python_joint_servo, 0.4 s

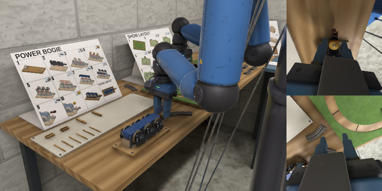R joints 16 -22 131 0 -109 24, 281 -272 117, 0 0 -100, -64 -77 0, 40. L joints -51 -8 108 0 -101 -64, 274 -22 57, 0 1 -100, -90 43 0, 34. Torso joints 818. Base. Camera 33 772 460, 34 -86 -37, -93 -37 0
right.servo_j([0.275, -0.389, 2.290, 0.000, -1.905, 0.425])
right.gripper.move(0.040)
left.servo_j([-0.889, -0.132, 1.888, -0.002, -1.761, -1.121])
left.gripper.move(0.034)
torso.move(0.818)
base.move(0.000, 0.000, 0.000)

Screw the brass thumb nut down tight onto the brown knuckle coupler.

left.servo_j([-0.890, -0.138, 1.993, -0.002, -1.858, -1.120])
